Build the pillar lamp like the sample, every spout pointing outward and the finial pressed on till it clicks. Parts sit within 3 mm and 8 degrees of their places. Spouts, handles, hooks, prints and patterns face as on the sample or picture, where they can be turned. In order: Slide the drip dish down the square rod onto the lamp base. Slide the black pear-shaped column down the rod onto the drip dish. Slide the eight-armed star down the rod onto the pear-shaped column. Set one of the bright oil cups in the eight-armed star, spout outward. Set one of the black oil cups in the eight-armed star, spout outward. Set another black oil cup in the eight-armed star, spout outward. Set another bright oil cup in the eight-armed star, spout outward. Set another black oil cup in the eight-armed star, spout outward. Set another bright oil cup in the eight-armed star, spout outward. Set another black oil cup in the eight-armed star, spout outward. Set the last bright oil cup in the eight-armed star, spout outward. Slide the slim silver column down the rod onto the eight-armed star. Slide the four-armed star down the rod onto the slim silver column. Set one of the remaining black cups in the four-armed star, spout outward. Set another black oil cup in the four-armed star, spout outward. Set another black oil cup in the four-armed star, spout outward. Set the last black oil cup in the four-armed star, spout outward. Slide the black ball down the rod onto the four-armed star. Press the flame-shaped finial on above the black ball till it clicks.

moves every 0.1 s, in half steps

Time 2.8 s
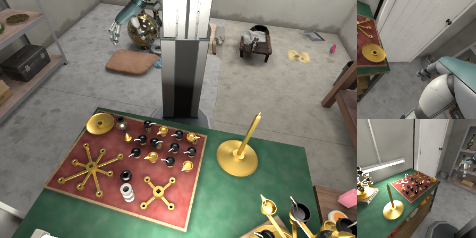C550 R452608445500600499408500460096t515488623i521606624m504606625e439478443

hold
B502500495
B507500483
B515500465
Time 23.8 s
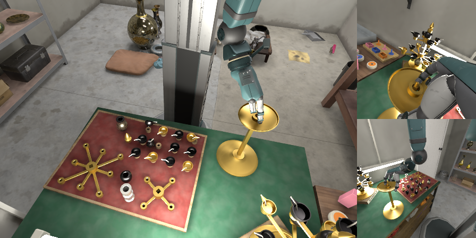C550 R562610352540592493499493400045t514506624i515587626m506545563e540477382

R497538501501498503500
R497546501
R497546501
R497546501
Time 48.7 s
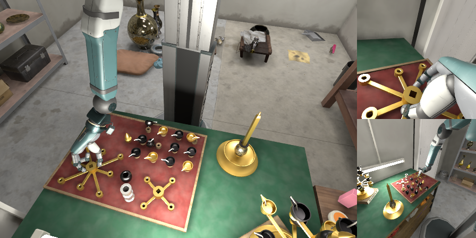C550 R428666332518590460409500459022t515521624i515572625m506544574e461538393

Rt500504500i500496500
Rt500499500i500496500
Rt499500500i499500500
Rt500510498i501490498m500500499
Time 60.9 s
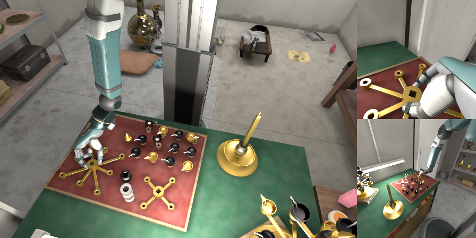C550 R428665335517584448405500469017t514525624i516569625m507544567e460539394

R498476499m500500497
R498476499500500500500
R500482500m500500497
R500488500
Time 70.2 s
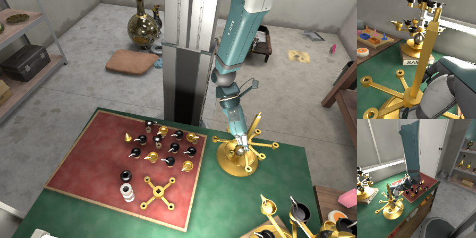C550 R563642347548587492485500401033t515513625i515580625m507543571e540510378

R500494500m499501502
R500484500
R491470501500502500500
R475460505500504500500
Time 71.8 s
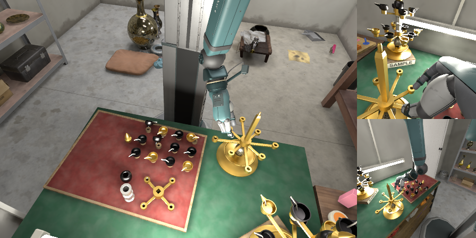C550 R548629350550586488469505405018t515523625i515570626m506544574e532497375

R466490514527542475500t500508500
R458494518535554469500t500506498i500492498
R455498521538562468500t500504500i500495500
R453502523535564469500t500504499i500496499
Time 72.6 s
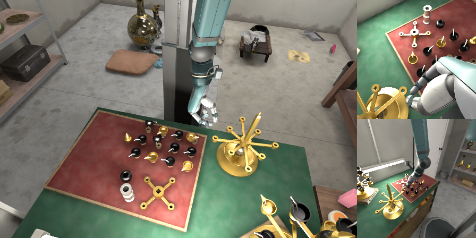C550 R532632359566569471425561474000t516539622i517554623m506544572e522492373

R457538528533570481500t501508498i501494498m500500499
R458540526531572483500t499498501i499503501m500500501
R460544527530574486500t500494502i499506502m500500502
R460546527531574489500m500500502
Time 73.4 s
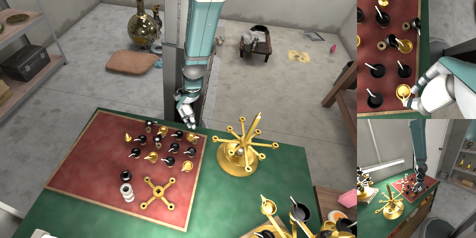C550 R516651368533578447457562565004t515533625i516561625m506544575e516503371

R489534509510526501500
R495518503
hold
R500500500500500500500
hold
R500502500
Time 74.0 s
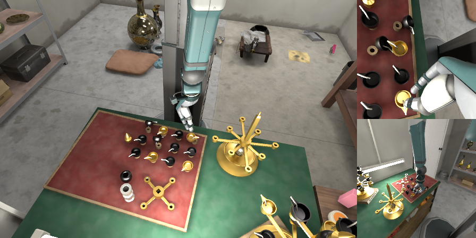C550 R515654369529580447461560570004t515533625i516561625m506544575e515507371

R500512500500498500500
R498526499
R501536498500498500500
R501538498
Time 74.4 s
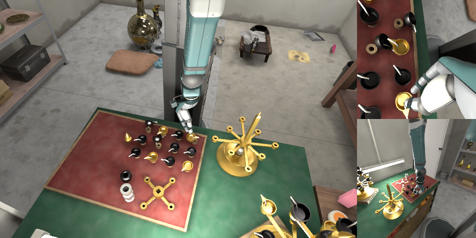C550 R515659369530580448461560569004t515533625i516561625m506544575e515512372

R501534496
R501528496
R501516498
hold
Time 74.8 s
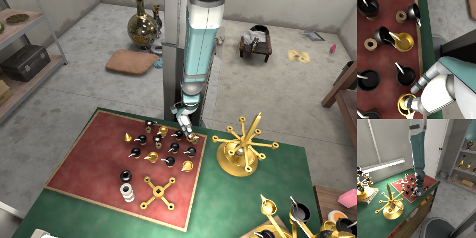C550 R516665368530580448460560569004t515533625i516561625m506544575e515517373

R500500500
hold
Rt500507499i500496500
hold
Rt500507500i500496500
Rt500504500i500495500
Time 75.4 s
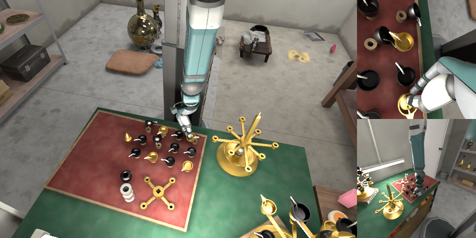C550 R516665368530580448460560569000t515538624i516558625m506544574e515517373

Rt500504500i500501500
Rt501502499i501497499m500500499
Rm500500497
Rt500503499i501493499
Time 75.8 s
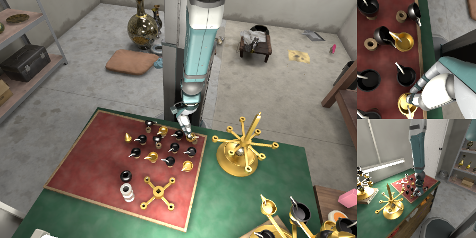C550 R516665368530580448460560569000t515540624i516558626m506544574e515517373

Ri500494499m500500497
Ri500495499m500500497
R500498500
R499488502
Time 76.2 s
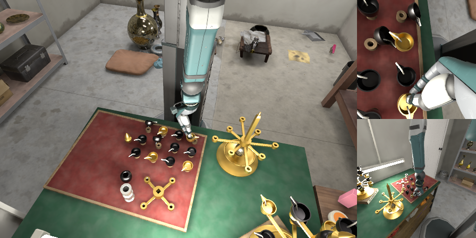C550 R516665368530580448460560569000t515540625i516556626m506544570e515517373

R499476504
R499456504
R497442503
R497444503
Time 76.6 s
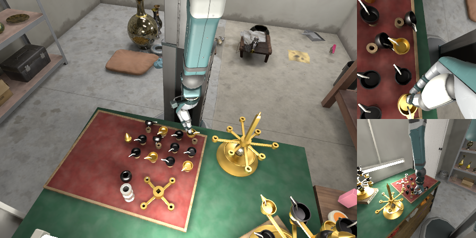C550 R515657369530580448460560569000t515540625i516556626m506544569e515509371

R497458501
R500476500
hold
hold
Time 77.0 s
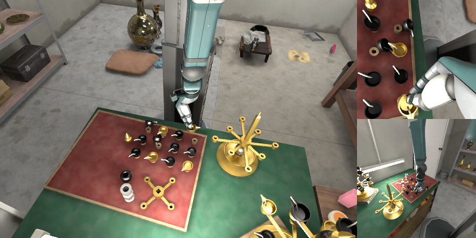C550 R515651369530580448460560569000t515540625i516556626m506544569e515504371

hold
R506490500500492500500
R515478500500482500500
R530464497500462500500
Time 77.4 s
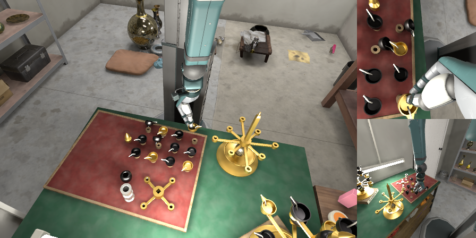C550 R517649369533580450456560567000t515540625i516556626m506544569e516502371

R545456496500446500500
R559452494500430500500
R567452494500424500500
R572456491500422500500
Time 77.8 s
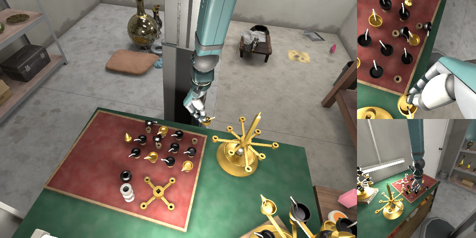C550 R528640369552580469432560541000t515540625i516556626m506544569e524492373

R574460492500422500500
R576468493500420500500
R578474493500420500500
R581484496500420500500
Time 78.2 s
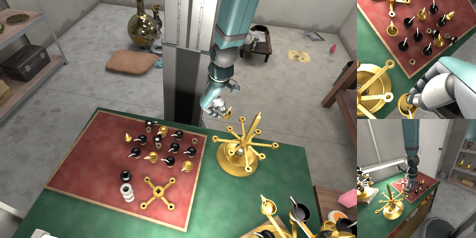C550 R544633369560580502420560498000t515540625i516556626m506544569e534485377

R581492496500422500500
R576504499500430500500
R565514502498440499500
R539526502498462499500
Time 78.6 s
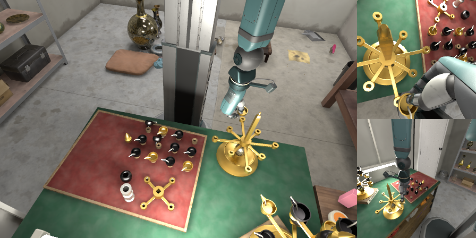C550 R560633370552580530431560460000t515540625i516556626m506544569e544487381

R515528500
R500520500
hold
hold
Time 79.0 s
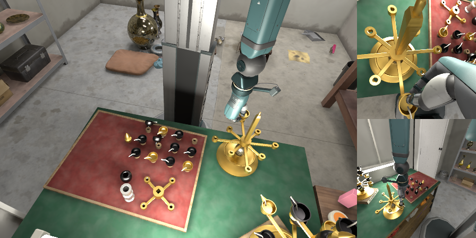C550 R562637370550580533434560455000t515540625i516556626m506544569e546491381

hold
R500504500
R500510500
R500514500
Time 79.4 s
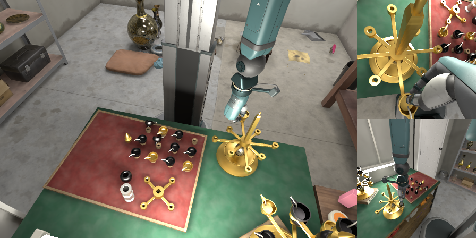C550 R562638370550580533434560456000t515540625i516556626m506544569e546492381

R500514500
R500514500
R500512500t502504499
hold
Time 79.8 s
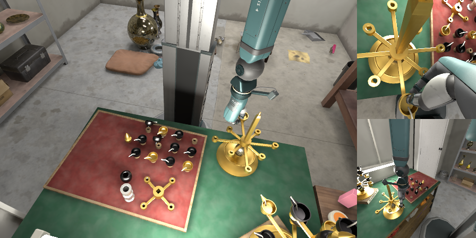C550 R562641370550580533434560456000t515540625i516555626m506544569e546495381

hold
hold
R498502499t500502499i500498499
Rt499500500i500501500
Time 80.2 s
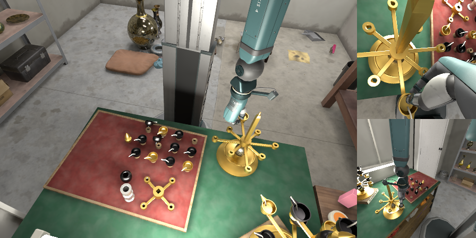C550 R562641370550580533434560456000t515540625i516555626m506544569e546495381

Rt500498500i500502500
Rt500496500i499504500
Rt501493500i499506500m500500501
Rt501493500m500500502
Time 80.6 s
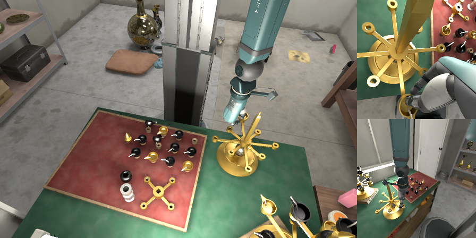C550 R562641370550580533434560456000t515537625i516558626m506544569e546495381

R499500502t501494500i500503500m500500502
Rt500498500m500500502
R500492500t500501500m500500502
R500480500m500500502
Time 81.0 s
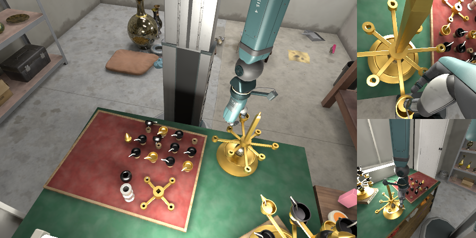C550 R562641370550580533434560456007t515531625i516561626m506544572e546495381

R496464501500504500500
R487452500500510500500m500499501
R465460499500526500500i500499500
R433482500502552501500
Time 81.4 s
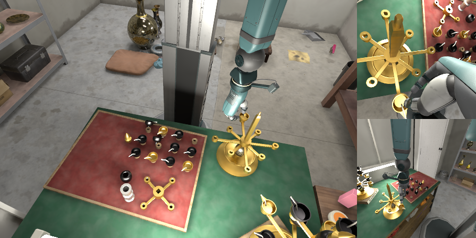C550 R559633370553580529430560461005t516532625i516562626m506543574e543487381

R411504503502570501500
R404514505500576500500
R405520508500578500500
R407526510500578500500
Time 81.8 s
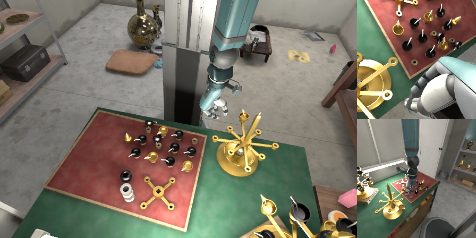C550 R540635369560580499420560501005t516532625i516561626m506543574e531488375

R408530511500578500500
R410534511500578500500
R412538514500578500500
R415542515500578500500
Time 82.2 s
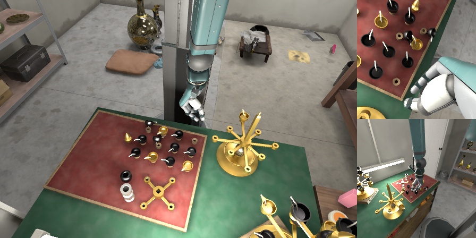C550 R524641370553580471430560538005t516532625i516561626m506543574e517495371

R420544514500574500500
R426546514500568500500
R444544511500554500500
R465536510500534500500
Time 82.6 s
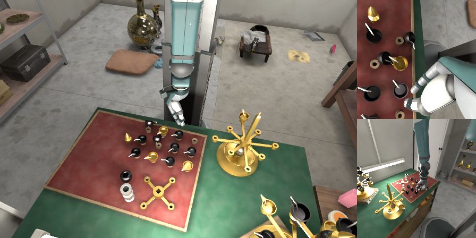C550 R506651372530580448460560569005t516532625i516561626m506543574e505504370

R484524503500516500500
hold
R498502499
hold
